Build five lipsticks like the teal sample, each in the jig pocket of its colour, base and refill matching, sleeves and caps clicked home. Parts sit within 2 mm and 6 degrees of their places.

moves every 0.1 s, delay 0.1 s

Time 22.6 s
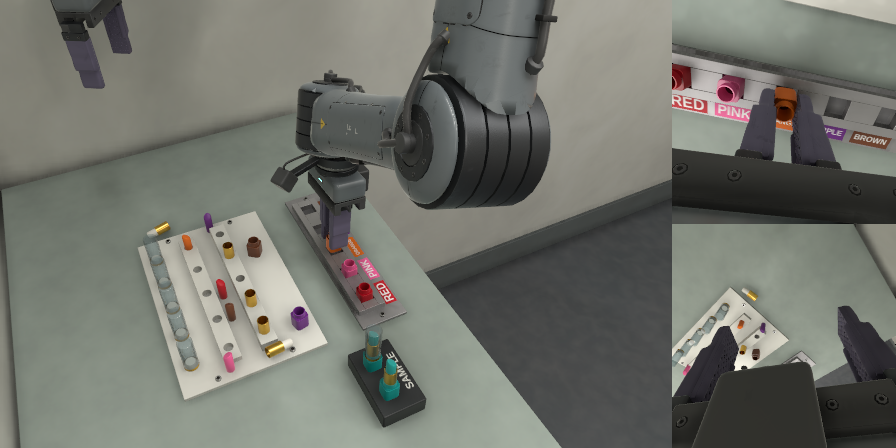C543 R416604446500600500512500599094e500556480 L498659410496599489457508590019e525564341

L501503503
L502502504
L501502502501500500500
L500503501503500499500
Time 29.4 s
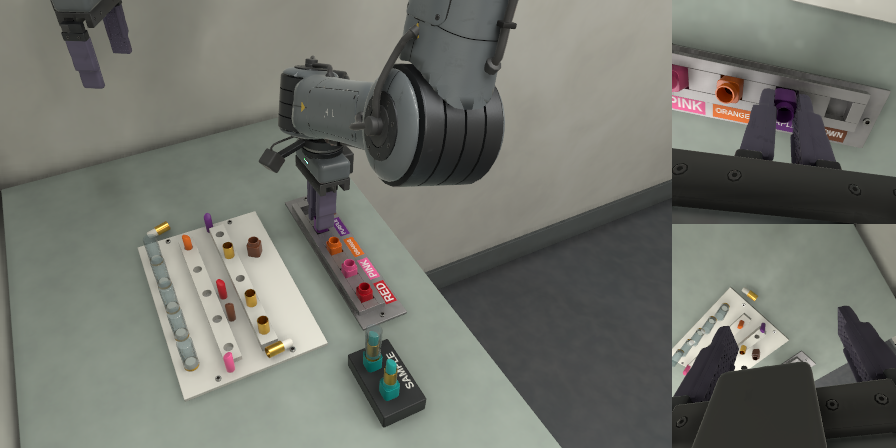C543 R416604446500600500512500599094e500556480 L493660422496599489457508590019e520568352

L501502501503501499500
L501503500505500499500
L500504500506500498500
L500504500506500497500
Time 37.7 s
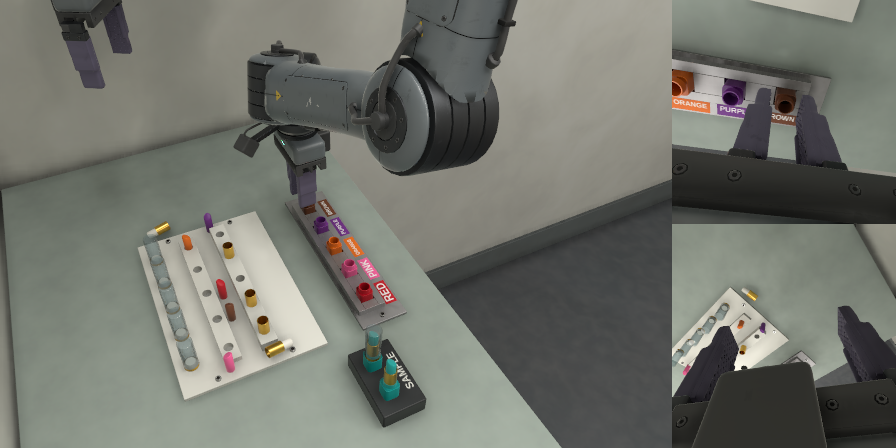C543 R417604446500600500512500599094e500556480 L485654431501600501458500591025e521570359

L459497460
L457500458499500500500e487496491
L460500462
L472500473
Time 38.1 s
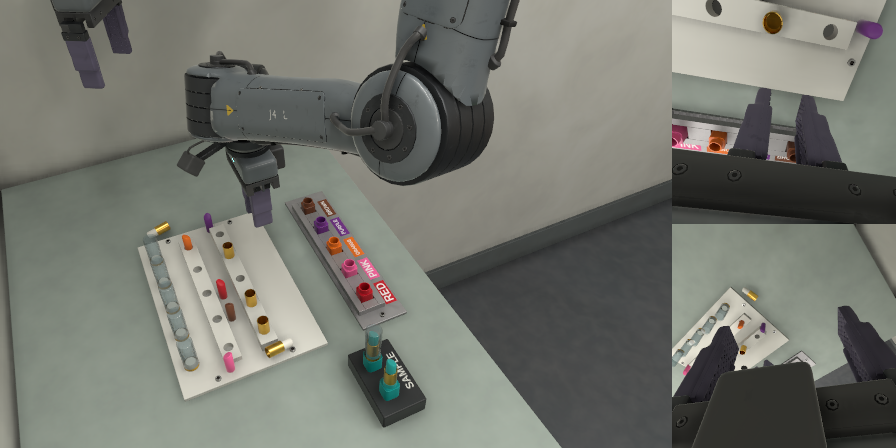C543 R416604446500600500512500599094e500556480 L467651414501600500458500591025e517568355

L482500482
L492500492
hold
hold
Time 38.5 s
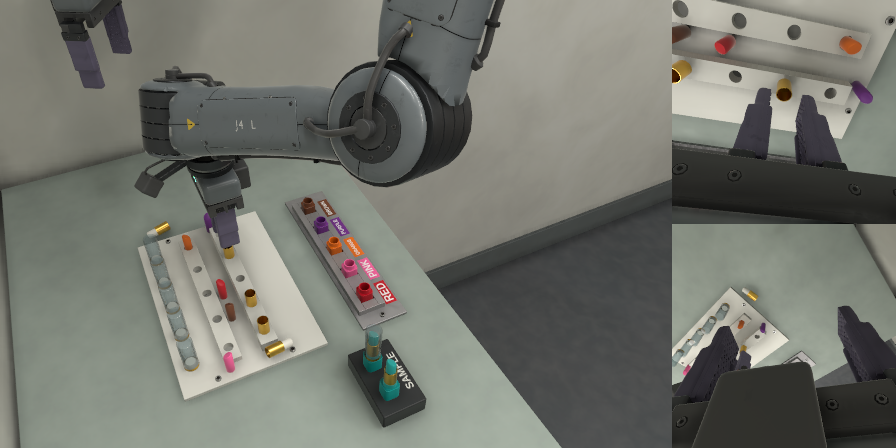C543 R416604446500600500512500599094e500556480 L458651406501600500458500591025e513567353

hold
L500510500
L500520500
L500520500
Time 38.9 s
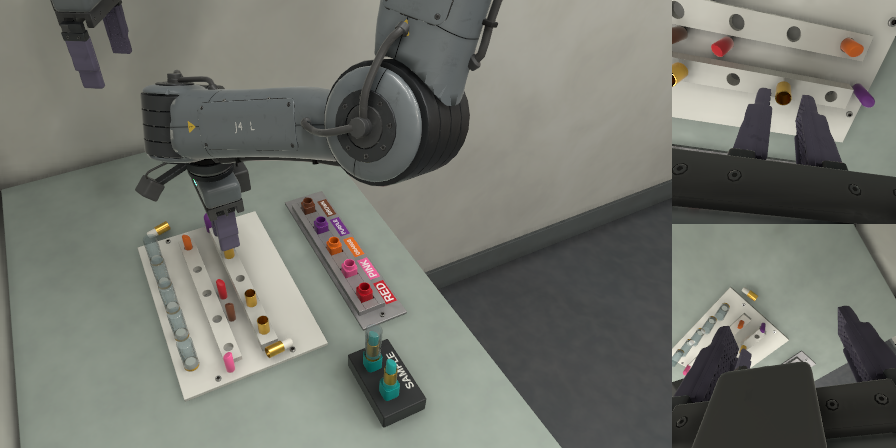C543 R416604446500600500512500599094e500556480 L458654406501600500458501591025e513567352

L500516500500500501475
L499510499
L500505499
hold
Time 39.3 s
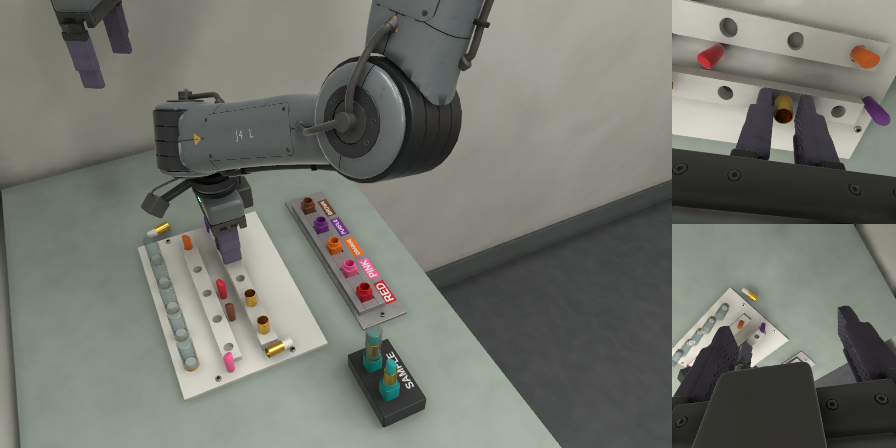C543 R416604446500600500512500599094e500556480 L458660406500600500458500591016e511566352

L500501501
hold
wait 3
L500488501
L501476501
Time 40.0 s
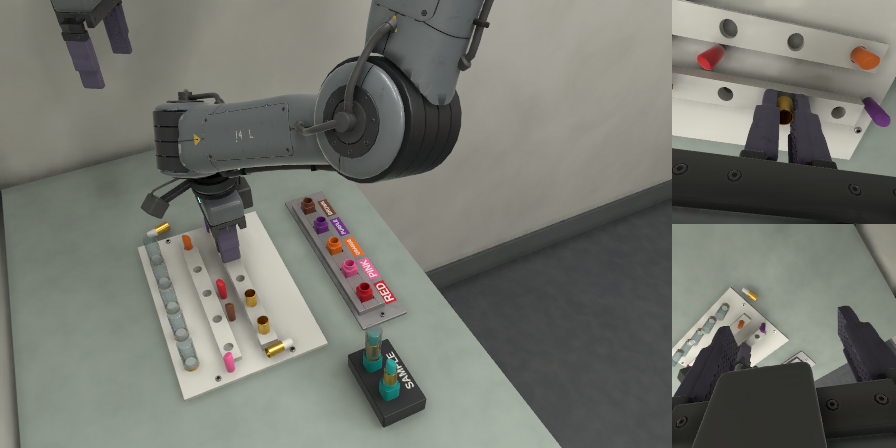C543 R416604446500600500512500599094e500556480 L458660406500600500458500591015e511566352

L502477501
L506484503
L517491509
L530497515
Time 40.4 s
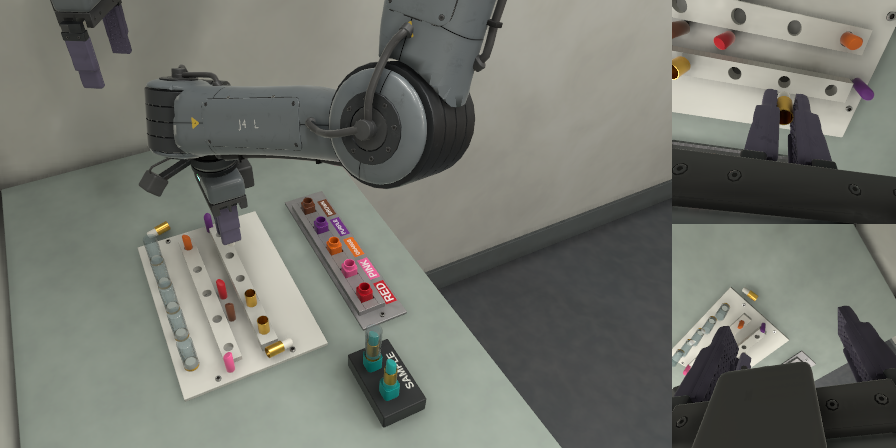C543 R416604446500600500512500599094e500556480 L460651407500600500458500591015e514567352

L543501520e526504498
L549501523
L550501524
L546501522
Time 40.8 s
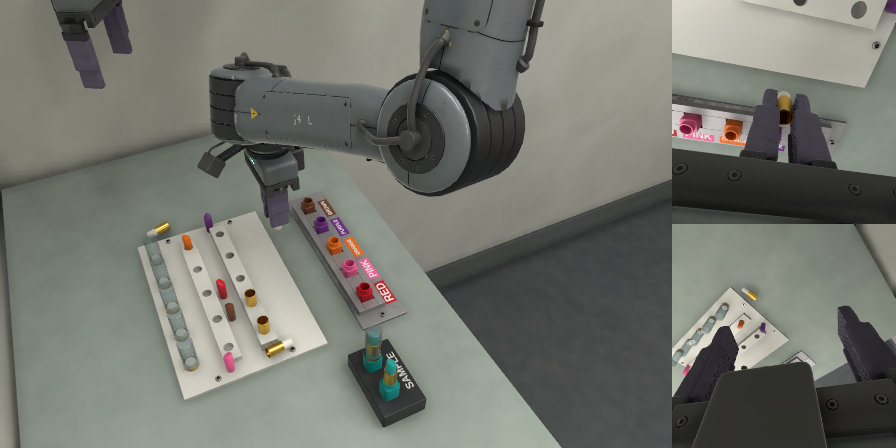C543 R417604446500600500512500599094e500556480 L479651416500600500458500591014e523568351

L534503516501500500500
L522505511
L509503505
hold
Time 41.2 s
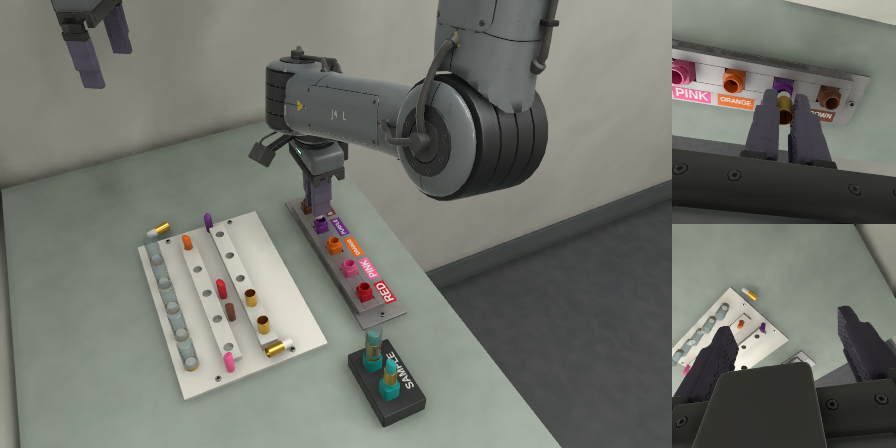C543 R416604446500600500512500599094e500556480 L493652422500600500458500591014e527568348

L500500500
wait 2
L500502500
L501504500
L501506500
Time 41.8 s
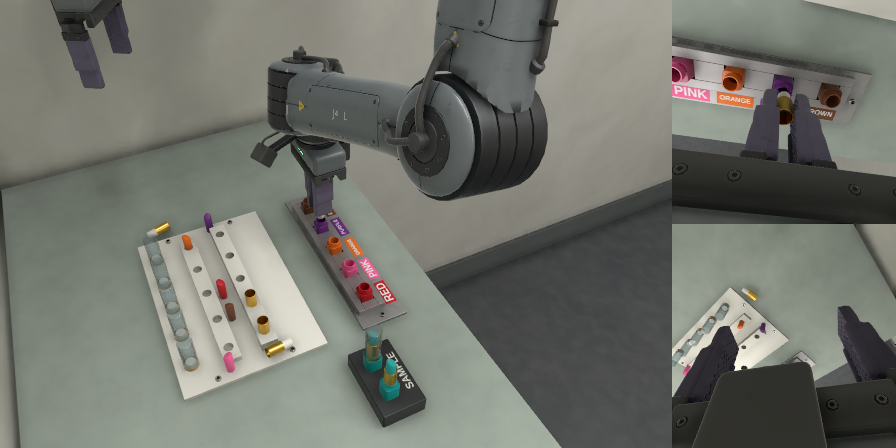C543 R416604446500600500512500599094e500556480 L493653422500600500458500591014e527568348

L500509500
L500510500
L500509499
L500509499
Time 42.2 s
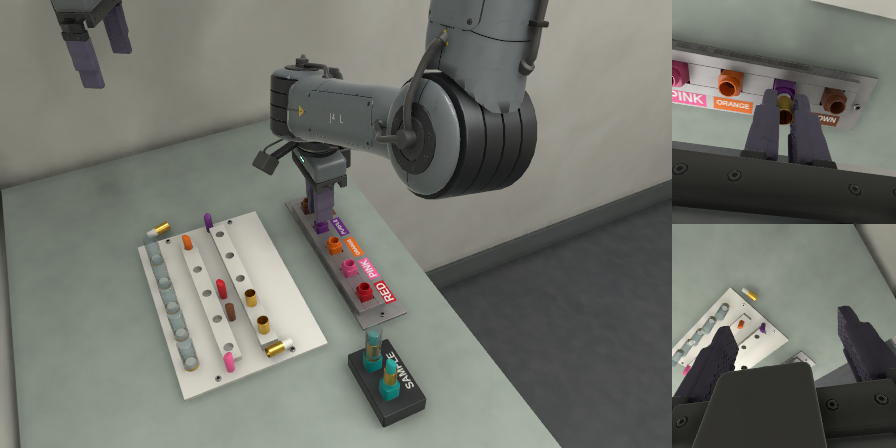C543 R416604446500600500512500599094e500556480 L493656422500600500458500591014e525567348

L500509499
hold
hold
hold
L500505500500500500511
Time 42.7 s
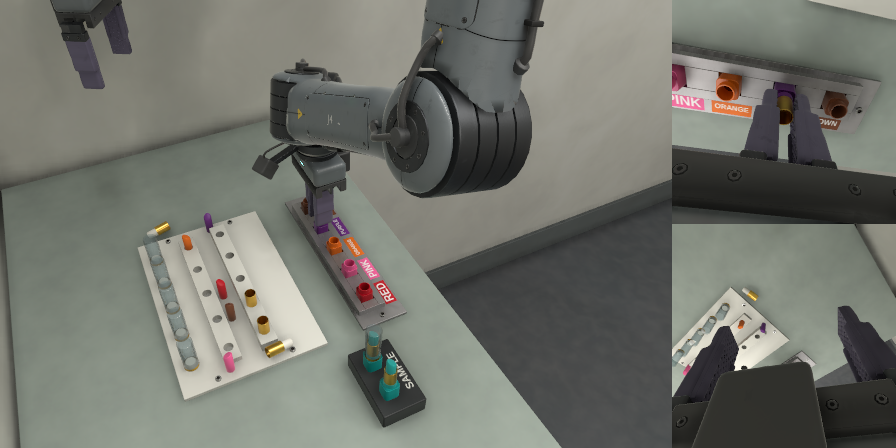C543 R416604446500600500512500599094e500556480 L493657422500600501458500591014e524567348

L500501500
hold
L500500500500500501500
hold
